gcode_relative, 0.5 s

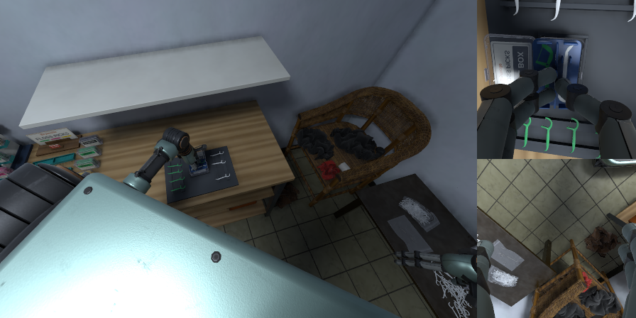R 347 -476 193, 0 0 -100, 0 100 0, 126, tips 0 -75 146, 12 74 147, -12 74 147. L 434 389 76, 17 -2 -98, -76 -64 -12, 0, tips 0 7 146, 12 -8 147, -12 -8 147. Base. Head 24 58. Camera 116 27 819, 48 22 -85, 41 -91 0

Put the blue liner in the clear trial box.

T2 G91 G1 X-3.0 Y-0.4 Z-13.7 A0.1 B1.8 C0.0 S0.0
T2 M100 (thumb) 0.0 -5.2 -3.1
T2 M100 (index) 0.0 4.0 -2.0
T2 M100 (middle) 0.0 4.2 -2.1
